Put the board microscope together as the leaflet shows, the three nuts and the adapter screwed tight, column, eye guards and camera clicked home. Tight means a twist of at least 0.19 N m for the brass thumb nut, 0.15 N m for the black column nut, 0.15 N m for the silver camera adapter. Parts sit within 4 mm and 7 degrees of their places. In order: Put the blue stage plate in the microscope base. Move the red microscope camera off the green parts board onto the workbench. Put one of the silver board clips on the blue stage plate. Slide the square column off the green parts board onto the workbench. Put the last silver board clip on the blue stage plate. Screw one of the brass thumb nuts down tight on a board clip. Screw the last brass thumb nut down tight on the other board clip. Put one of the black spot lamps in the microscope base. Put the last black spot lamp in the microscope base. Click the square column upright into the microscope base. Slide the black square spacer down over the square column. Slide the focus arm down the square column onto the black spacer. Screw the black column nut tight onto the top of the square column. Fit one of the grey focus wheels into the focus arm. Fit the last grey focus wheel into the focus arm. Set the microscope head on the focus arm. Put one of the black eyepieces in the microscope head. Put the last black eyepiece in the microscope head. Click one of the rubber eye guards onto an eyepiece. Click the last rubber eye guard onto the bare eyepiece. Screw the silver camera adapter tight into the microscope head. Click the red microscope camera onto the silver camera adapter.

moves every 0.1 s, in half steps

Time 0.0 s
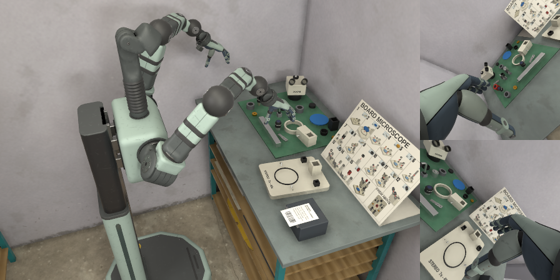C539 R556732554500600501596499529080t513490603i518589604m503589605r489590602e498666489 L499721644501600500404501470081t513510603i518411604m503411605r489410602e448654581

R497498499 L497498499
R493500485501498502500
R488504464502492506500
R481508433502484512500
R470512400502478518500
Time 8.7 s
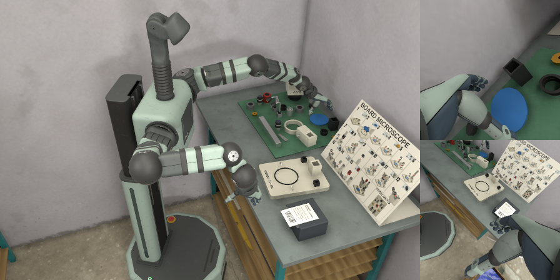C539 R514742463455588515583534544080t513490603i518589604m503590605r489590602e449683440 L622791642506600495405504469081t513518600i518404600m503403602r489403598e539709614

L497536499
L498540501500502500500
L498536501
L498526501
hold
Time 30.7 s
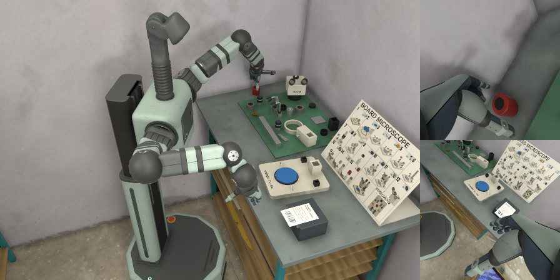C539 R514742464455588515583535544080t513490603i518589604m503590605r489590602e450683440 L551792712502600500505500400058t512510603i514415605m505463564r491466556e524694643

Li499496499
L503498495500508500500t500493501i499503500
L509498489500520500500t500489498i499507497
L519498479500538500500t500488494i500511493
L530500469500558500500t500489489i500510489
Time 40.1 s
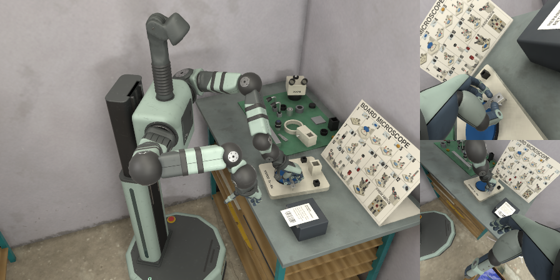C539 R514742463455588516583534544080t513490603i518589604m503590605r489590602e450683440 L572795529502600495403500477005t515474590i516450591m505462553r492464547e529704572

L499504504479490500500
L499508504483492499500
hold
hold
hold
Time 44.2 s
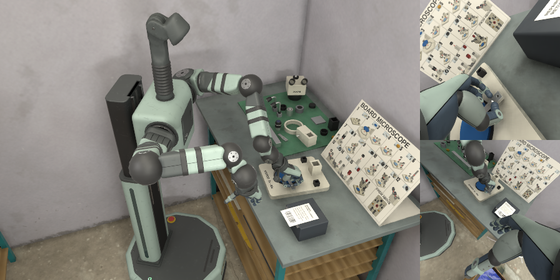C539 R514742463455588516583534544080t513490603i518589604m503590605r489590602e450683440 L572799529502600496402502480006t516474590i516450591m505462553r492464547e529706571

L499494503504502501500
L499496503
hold
hold
L499504503
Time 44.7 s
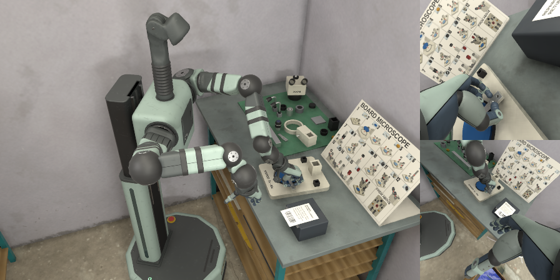C539 R514742463455588516583534544080t513490603i518589604m503590605r489590602e450683440 L572798529502600498402502481006t515474590i516450591m505462553r492464547e528706570

L499508503502500499500
L499508503
L499506503t501494497i500505498
hold
hold
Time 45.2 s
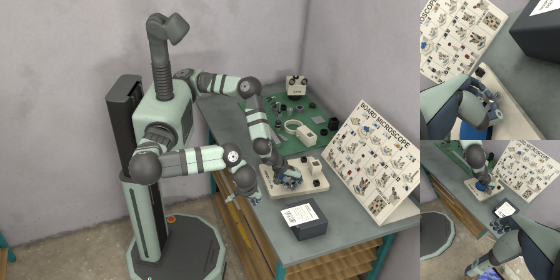C539 R514742463455588516583534544080t513490603i518589604m503590605r489590602e450683440 L572800529502600499402502481006t515474590i515450591m505462553r492464547e528707569

L499500503
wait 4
L499502503
hold
hold
Lt500497499i500503499
Lt499500500i500501500
Lt500501500i500499500
hold
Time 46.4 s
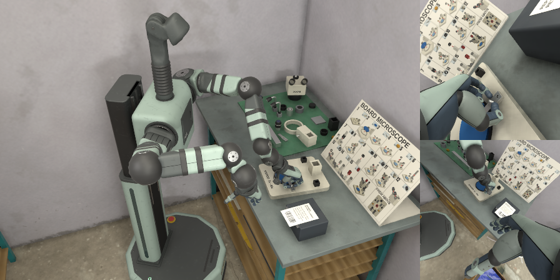C539 R514742463455588516583534544080t513490603i518589604m503590605r489590602e450683440 L572800529502600499402502481006t515475590i515450591m505462553r492464547e528707569

Lt500502500i500498500
Lt500502500i500498500
Lt499506500i499495500
Lt499505500i499493500m500501504r500501504
Lt499502500m500502506r500501505
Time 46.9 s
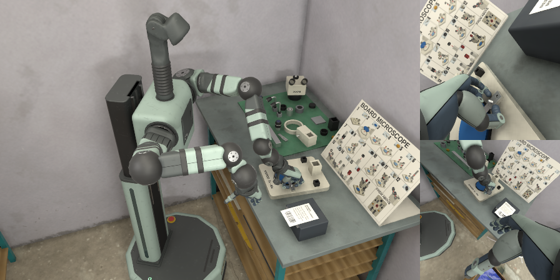C539 R514742463455588515583534544080t513490603i518589604m503590605r489590602e450683440 L572801529502600499402502481013t515479590i515446591m505462553r492464547e528708569

Lm500501506r500500506
L497490503m500500505r500501505
L497478503m500500504
L499470503499498498500r500501502
L499470503
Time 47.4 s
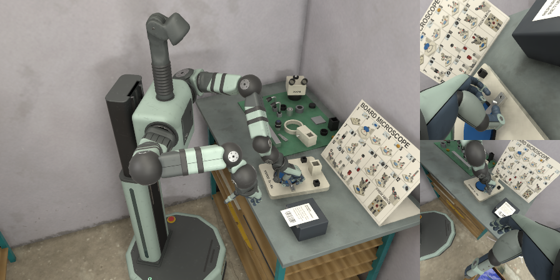C539 R514742463455588516583534544080t513490603i518589604m503590605r489590602e450683440 L572797529503600499402503481015t514480590i514441591m505464562r492466555e528705570

L499478503r500500501
hold
hold
hold
Lt500500501i500499502m500500501
Lt500505507i499493509m499499510r500501504
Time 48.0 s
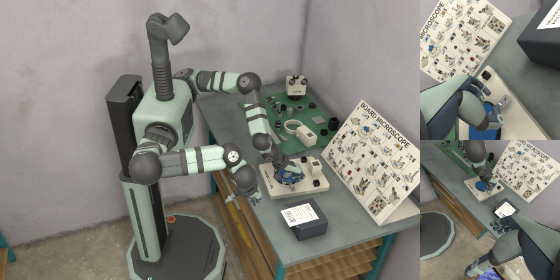C539 R514742463455588516583534544080t513490603i518589604m503590605r489590602e450683440 L572794529503600499402503481015t514480590i514441592m505464562r492466556e528703570

Lt500516513i501481513m498491527r499499521
Lt499525512i502476510m498466539r498477542
Lt500525506i503480504m499450531r498454542
Lt499516500i503490500m500456515r499446524
Lt499507499i502495499m500479502r500469506
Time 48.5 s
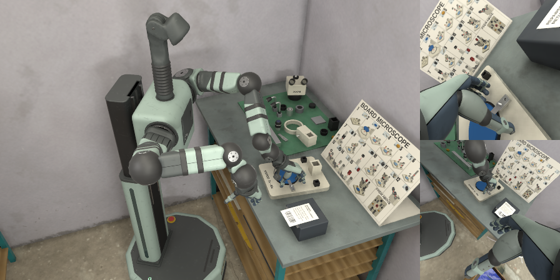C539 R514742463455588516583534544080t513490603i518589604m503590605r489590602e450683440 L572794529503600499402503481080t514508604i516413605m503419606r490427604e528703570

Lm500491499r500484498
Lr500493498
L499494503500502500500t500494501i500505501m500502500r500498499
L501478510500508500500t500491501i500509501m500508500r500504499
L505460523500516500500t500488501i500511501m500511500r500508500
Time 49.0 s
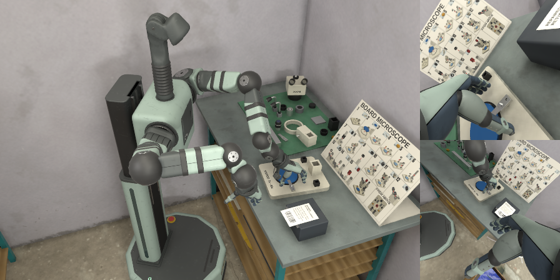C539 R514742463455588516583534544080t513490603i518589604m503590605r489590602e450683440 L572794529503600499402503482081t513507604i517414605m503413605r490412602e528701572

L515444552500538500500t500489500i501510500m500511500r500510500
L519440580500562500500t500489500i500510500m500511500r500510500
L521458598500578500500t500489500i500511500m500511500r500511500e518450675
L520484607498588501500t500493500i500507500m500511500r500511500e506474675
L516498610499590503500t500494500i500505500m500505500r500505500e489490657
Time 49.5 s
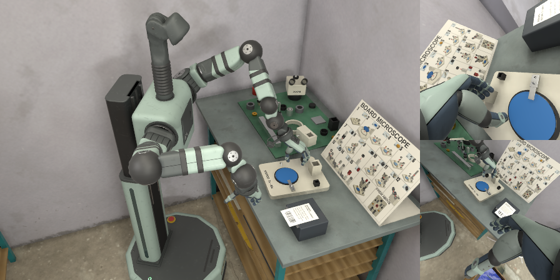C539 R514742464455588515583534544080t513490603i518589604m503590605r489590602e450683440 L577782551502600499408503540044t513489605i517432605m503432605r490430602e531687608

L511498608500590500500t499500500i500501500m500499500r500505500
L504496604500592500500t500495500i500503500m500499500r500504500
L496498606500592500500t499500500i500501500m500502500r500501500
L490498606500592500500t500499500m500501500r500502500
L485500604500592500500t500495500i500504500m500502500
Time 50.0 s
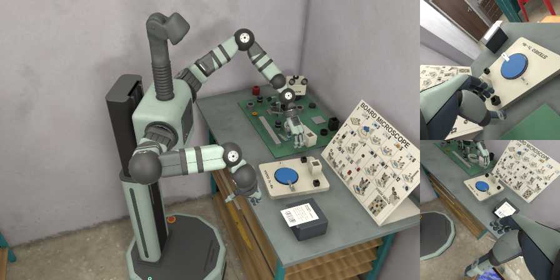C539 R514742463455588516583534544080t513490603i518589604m503590605r489590602e450683440 L578781579501600498470502595039t512486605i517435605m503434605r490434602e526690635

L480500603500590500500t500499500i500501500
L476502602503590501500t500497500i500502500
L468500603503590501500t500502500i500499500m500501500
L459498601503590501500
L450500600503592501500
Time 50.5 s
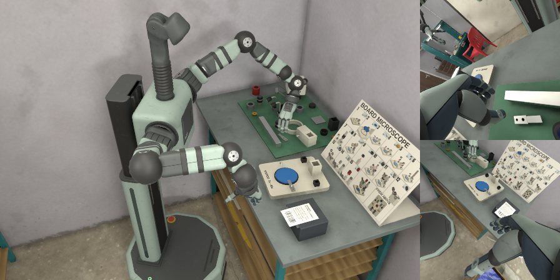C539 R514742463455588515583535544080t513490603i518589604m503590605r489590602e450683440 L571782604501600498544502590036t512484605i517437605m503435605r490436602e528692635

L446502595504590501500
L448510586504582501500
L455520575503572501500
L466526553503550501500
L479526532502530499500
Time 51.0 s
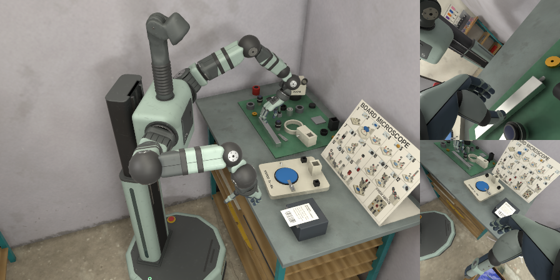C539 R514742463455588515583534544080t513490603i518589604m503590605r489590602e450683440 L558785626500600499593500536037t512486605i517436605m503436605r490436602e532691621

L488516516502514499500
hold
hold
hold
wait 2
L497500499
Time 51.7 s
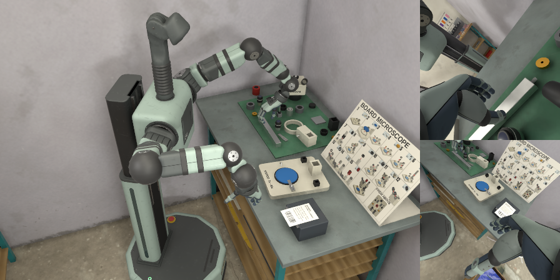C539 R514742463455588515583534544080t513490603i518589604m503590605r489590602e450683440 L557788629500600501596500527037t512486605i517436605m503436605r490436602e533692619

hold
hold
hold
L498514501
L498530501499500498500
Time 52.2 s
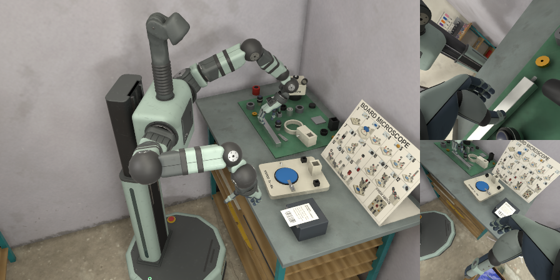C539 R514742463455588515583534544080t513490603i518589604m503590605r489590602e450683440 L557790629500600501596500527037t512486605i517436605m503436605r490436602e533693619

L498540501
L499544503497500499500
L499540503
L498528501499500498500
L498514501
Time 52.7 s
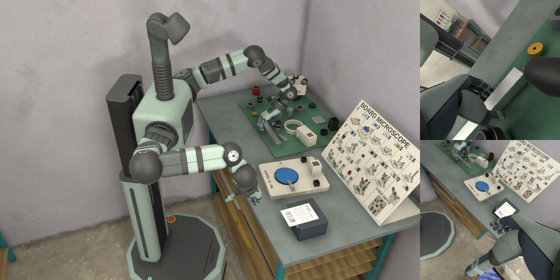C539 R514742464455588515583535544080t513490603i518589604m503590605r489590602e450683440 L557800629501600499596499527037t512486605i517436605m503436605r490436602e536701619

hold
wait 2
Lt500498500i500502500m500501500r500502500
Lt500495500i500505500m500505500r500505500
Lt500495500i500505500r500505500
Lt500495500i500505500m500505500r500505500
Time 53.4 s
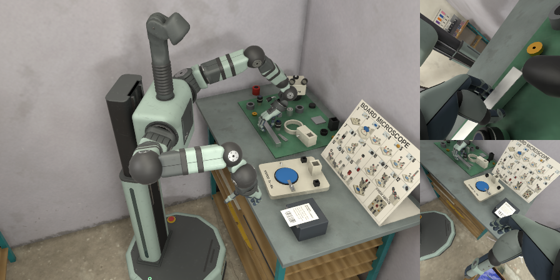C539 R514742463455588515583534544080t513490603i518589604m503590605r489590602e450683440 L557800629501600500596499527030t512482605i517440605m503440605r490440602e536701619

Lt500495500i500505500m500505500r500505500
Lt500495500i500505500m500505500r500505500
Lt500495500i500501500m500505500r500506500
L498500501t500494499i500504499m500501500r500502499
L498500501t502482494i500511497m500504498r500504499
Lt503471488i499517494m500507497r500505498
